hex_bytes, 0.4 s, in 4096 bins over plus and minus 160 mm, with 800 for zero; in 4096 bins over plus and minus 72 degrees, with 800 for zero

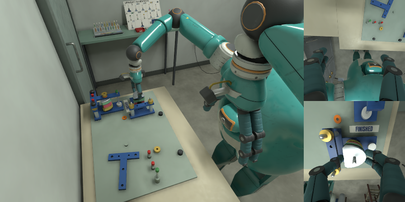R -91 592 738, 0 100 0, -33 0 95, 49, tips 0 -33 145, 12 33 147, -12 33 147. L 154 302 248, 0 100 0, -30 0 95, 126, tips 0 75 145, 12 -74 147, -12 -74 147. Base. Camera 707, -2 66 75, 100 2 0

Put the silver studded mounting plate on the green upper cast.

8067FB8337FA8047F9B9D800800800800800800800800800800800800800800800000800800800800800800800800800800800800
